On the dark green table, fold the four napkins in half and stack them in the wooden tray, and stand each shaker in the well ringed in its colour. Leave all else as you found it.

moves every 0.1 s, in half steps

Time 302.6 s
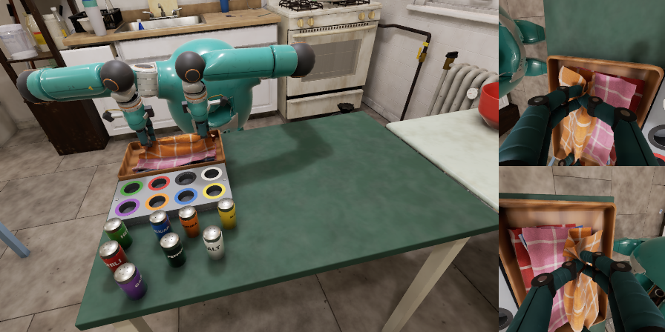C538 R410600420494595529480470593000t500495646i512505647m488505648e344556427 L451601427494596529520530407000t500503641i512493644m488493645e525553438

R503510484502500501500 L503510484503500499500
R503510484 L502510486502500501500
R505508485502500501500 L503508484
R504508487 L503508484502500501500
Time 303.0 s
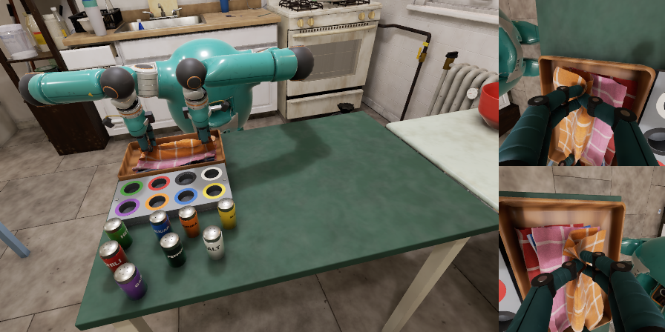C538 R411602416493595531480469593000t500495646i512505647m488505648e346557425 L452603424494595531520531407000t500503641i512493644m488493645e524555437

R502508486502500501500 L502508486
R502508486 L502508488502500501500
R504506489502500501500 L503506491
R503504491 L503506491502500501500
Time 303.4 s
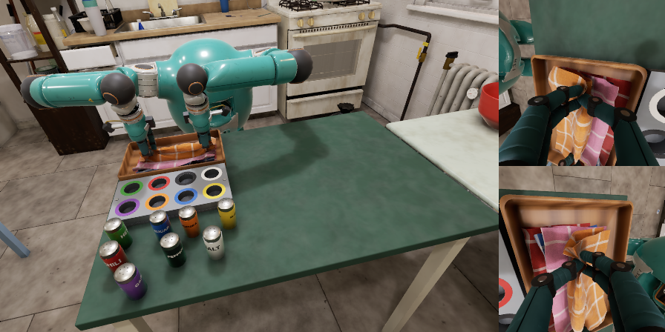C538 R412604413492594532480467592000t500495646i512505647m488505648e348559424 L453605421493594532520533408000t500503641i512493644m488493645e523556437

R501504490 L503504491
R501504492 L501504492
R502504494503500499500 L501504492
R501502496 L502502494502498501500
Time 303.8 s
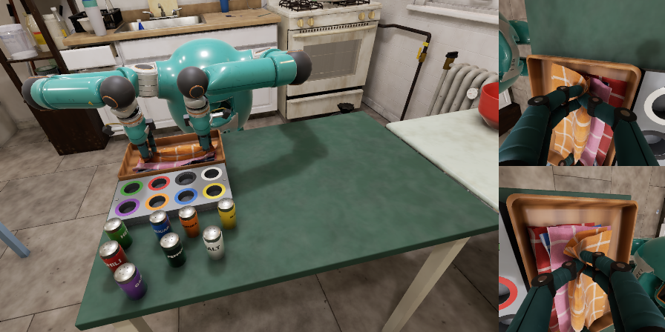C538 R412605412493594533480466592000t500495646i512505647m488505648e349559423 L453606419493594533520533408000t500503641i512493644m488493645e522557437

R501502498
L500500500500500500500
hold
hold
R498502499 L498502499
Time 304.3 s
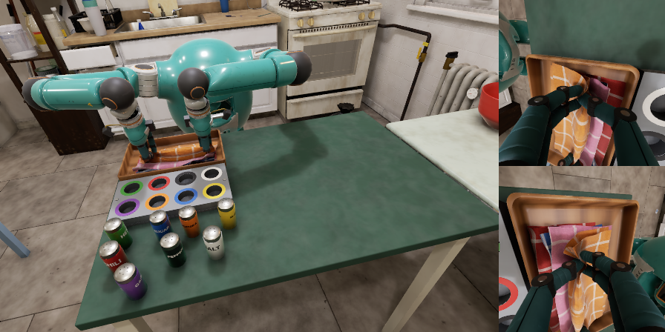C538 R412605411493594534480466592000t500495646i512505647m488505648e349559423 L453606418493594533520534408000t500503641i512493644m488493645e522557436

L498504499
R499504497 L498504499
R499504497t500531479m500474485 L498504499i500518491
R498504499t500520486i500486491m500484490 Lt500490494i500510495m500511494
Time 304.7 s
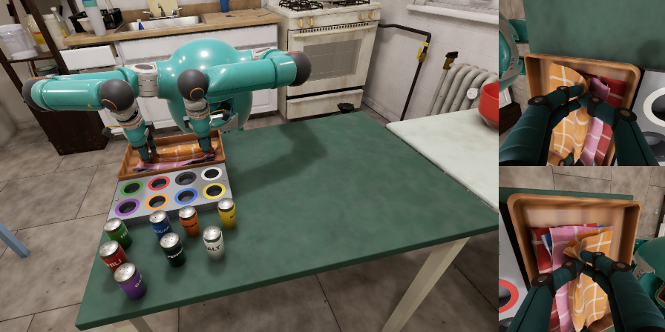C538 R412606411493594534480466592000t500495646i512505647m488505648e349560423 L453607418493594533520534408000t500503641i512493644m488493645e522558436

Rt500496496i500506498m500505497 Lt500509502i500493500m500494499
R500500500t500479499i500520500m500520499 Lt500523504i500481502m500482501
Rt500476501i500523501m500523500 Lt500526505i500479502m500479502
Rm500519501 Lt500518503m500484502
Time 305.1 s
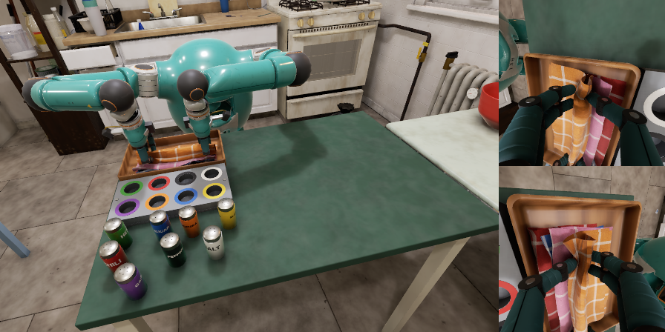C538 R412606411493594534480466592024t500479645i512520646m488519646e348560423 L453607418493594533520534408025t500521645i512479646m488480646e522558436

Rt500492500i500508500m500508500 Lt500507501i500493501m500493501
Rt500499500i500502500 Li500498500
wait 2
Rt500497500i500503500m500503500 L501500498t500503500i500497500m500497500
R502498494 L502498494
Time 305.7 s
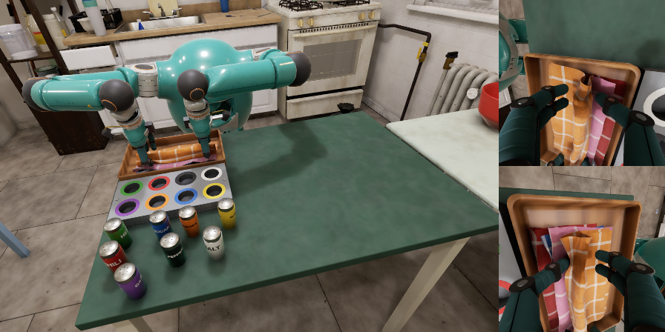C538 R412606411493594534480466592038t500472645i512527646m488527646e348560423 L453607418493594533520534408039t500529646i512472646m488473647e522558436

R502496488 L503496491t500502500i500498500
R503494484i500501500 L502494486
R503492484 L504492482
R504488482 L504488482
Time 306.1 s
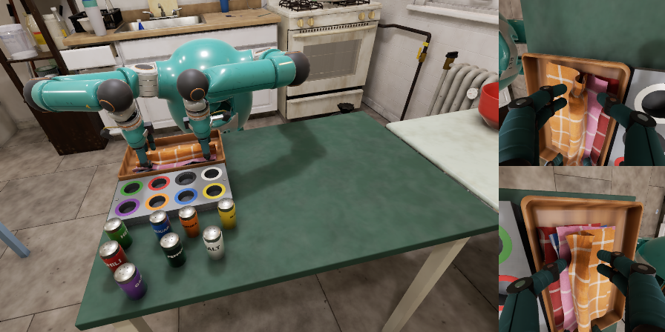C538 R412605408493594534480466592044t500469645i512530646m488530646e350560422 L454605415493594533520534408044t500531646i512470646m488470647e521558436

R504486482498500499500 L504486482
R504482482494500500500e506486500 L504482482494500498500
R504480482488500498500 L504480482486500498500
R505476485484500497500 L503476484484500497500
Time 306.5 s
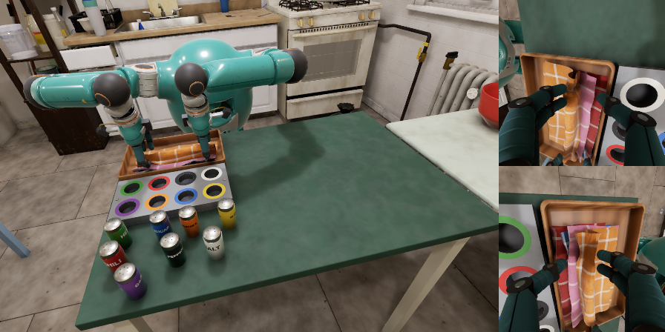C538 R413602404493595530480469593044t500469645i512530646m488530646e352558421 L454602412494595530520531407044t500531646i512470646m488470647e520555436

R504472487484500497500 L502472486484500497500
R502472488484500497500 L504472489484500497500
R501472490484500497500 L503470491484500497500
R503472492484500497500 L500472494485500495500
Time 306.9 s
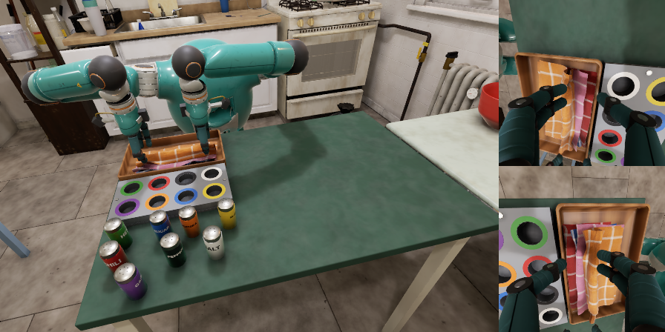C538 R414595401496598517479482596044t500469645i512530646m488530646e351555423 L455595408496598517521517404044t500531646i512470646m488470647e520550438

R501472496486500498500 L499472496487500496500
R499472496487500496500 L501474496486500498500
R501474496487500496500 L501474496486500498500
R501478498488500498500 L501476498490500499500
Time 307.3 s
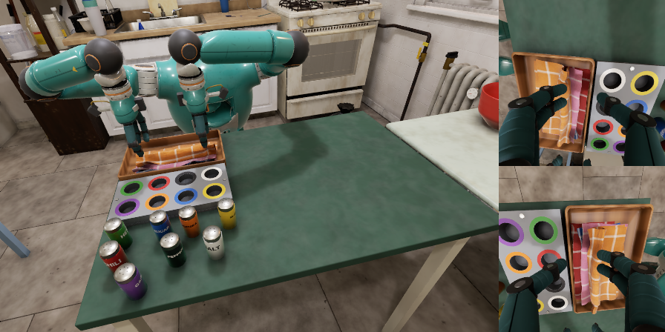C538 R414589400499600507479493597044t500469645i512530646m488530646e349553424 L455590407499600506521507402044t500531646i512470646m488470647e520545440

R500480500490500499500 L500480500491500497500
R500484500492500497500 L500484500492500497500
R500488500494500498500 L500486500494500498500
R500494500 L500492500
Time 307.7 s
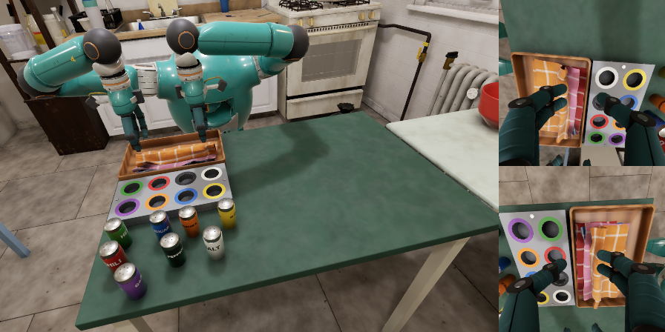C538 R414585399500600500479500598044t500469645i512530646m488530646e348551426 L455586407500600501521500402044t500531646i512470646m488470647e520542441

hold
hold
R498500506t500504500i500496500m500497500 L496502507t500495500i500504500m500505500
R498502512t500512500i500488500m500489500 L494502513t500488500i500512500m500512500
